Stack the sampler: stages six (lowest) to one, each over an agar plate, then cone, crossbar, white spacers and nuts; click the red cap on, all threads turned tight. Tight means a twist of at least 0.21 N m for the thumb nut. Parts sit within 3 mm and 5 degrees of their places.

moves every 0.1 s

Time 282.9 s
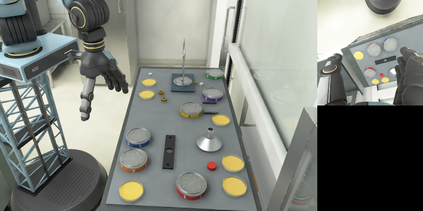C534 R454616437501600500544500590152t500408676i530590678m500590678r470590678e378477490

hold
B505500500
B518500500
B535500501
B546500501
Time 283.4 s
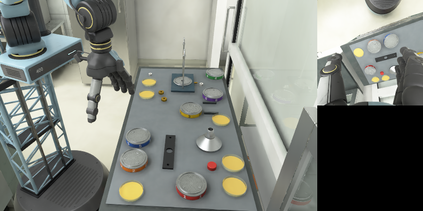C534 R462616433501600499544500590152t500408676i530590678m500590678r470590678e384477487

B549500501
B542500501
B527500501
hold
hold
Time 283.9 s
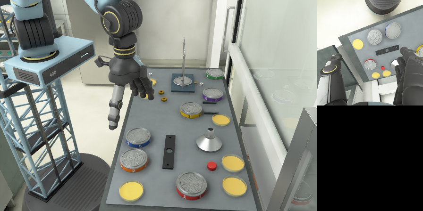C534 R476616426500600500543500590152t500408676i530590678m500590678r470590678e400477479

hold
hold
hold
hold
R499510492500504500500t500501500i500499500m500499500r500499500
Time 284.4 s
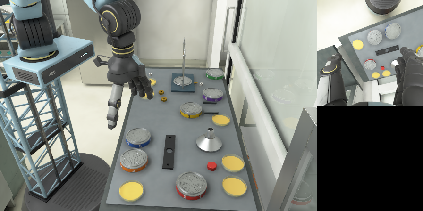C534 R476616426501600500544500590152t500408676i530590678m500590678r470590678e400477479

R501522483500509500500t500504500i500496500m500496500r500496500
R501536471500514500500t500507500i500492500m500492500r500492500
R500545464500518500500t500510500i500491500m500491500r500491500
R500552463500520500500t500510499i500490499m500490499r500490499
R500557466499521500500t500509499i500490499m500490499r500490499
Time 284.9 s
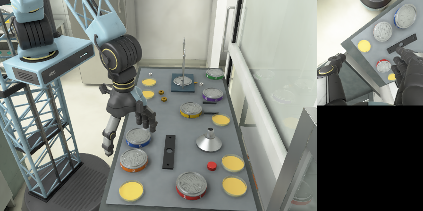C534 R476637410500600500568500574134t500420676i530577678m500577678r470577678e409488465

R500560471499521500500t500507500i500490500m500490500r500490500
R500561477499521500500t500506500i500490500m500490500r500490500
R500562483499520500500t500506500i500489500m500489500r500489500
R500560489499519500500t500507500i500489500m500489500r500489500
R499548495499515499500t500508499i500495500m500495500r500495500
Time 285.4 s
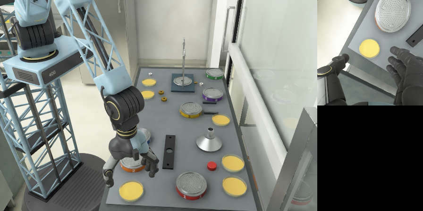C534 R476668401499600501589500545109t500429676i530561678m500561678r470561678e424507450

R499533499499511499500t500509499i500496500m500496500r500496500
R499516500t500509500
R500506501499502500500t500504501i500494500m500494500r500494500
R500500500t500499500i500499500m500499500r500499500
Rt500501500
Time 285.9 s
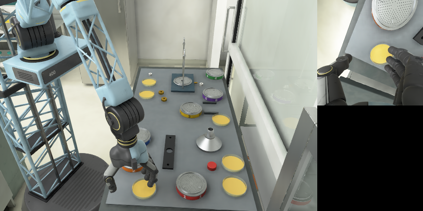C534 R476675401500600500592500538098t500436676i530557678m500557678r470557678e429512448

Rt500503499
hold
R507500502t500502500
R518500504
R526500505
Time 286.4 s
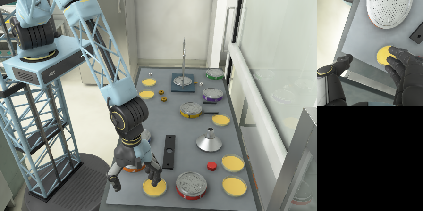C534 R481675401500600500592500538096t500439676i530558678m500558678r470558678e430512448

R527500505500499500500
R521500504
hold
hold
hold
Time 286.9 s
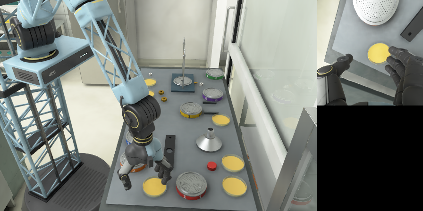C534 R488675403500600500592500539096t500439676i530558678m500558678r470558678e435515450

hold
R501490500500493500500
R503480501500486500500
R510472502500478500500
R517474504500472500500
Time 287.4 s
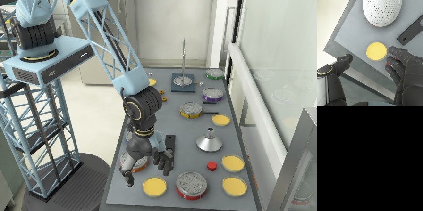C534 R490666403500600499580500559096t500439676i530558678m500558678r470558678e431511450

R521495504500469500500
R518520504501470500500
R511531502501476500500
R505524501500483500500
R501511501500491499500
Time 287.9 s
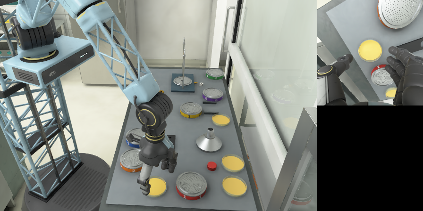C534 R497674405500600500548500588096t500439676i530558678m500558678r470558678e432518445

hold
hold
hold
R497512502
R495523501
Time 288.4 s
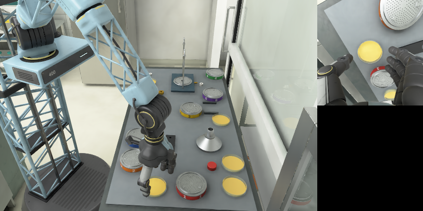C534 R496678405501600500547500588096t500439676i530558678m500558678r470558678e432519443

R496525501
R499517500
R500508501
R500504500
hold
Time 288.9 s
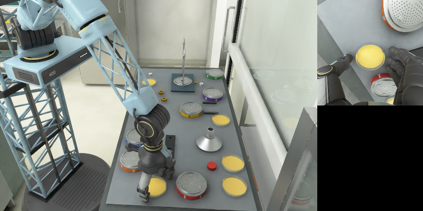C534 R496684405501600500548500588096t500439676i530558678m500558678r470558678e434524441

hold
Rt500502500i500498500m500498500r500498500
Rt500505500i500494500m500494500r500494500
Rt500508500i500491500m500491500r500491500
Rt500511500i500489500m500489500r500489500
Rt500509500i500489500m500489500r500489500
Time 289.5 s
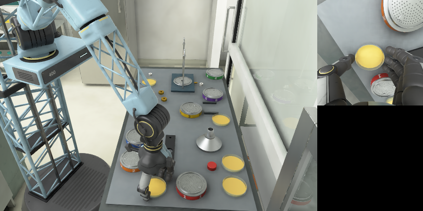C534 R496684405501600500548500588081t500446676i530548678m500550678r470548678e434524441

Rt500498500i500495500m500501500r500495500
Rt500499500i500500501m500499500r500500501
Rt500503500i500501500m500498500r500501500
Rt500508500i500498500m500496500r500498500
hold
R500498500m500495500
R500491500500501500500i500498500m500493500r500498500
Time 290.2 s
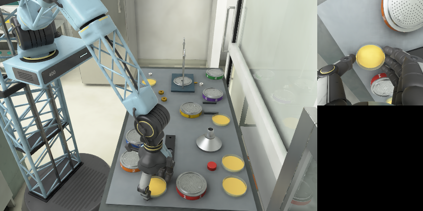C534 R496684405501600500548500588080t500448676i530543678m500552678r470543678e434524441

R500483504t500506499
R504478519499503500500m500492499
R508476536500505500500
R511475550500506500500
R511475554500506501500
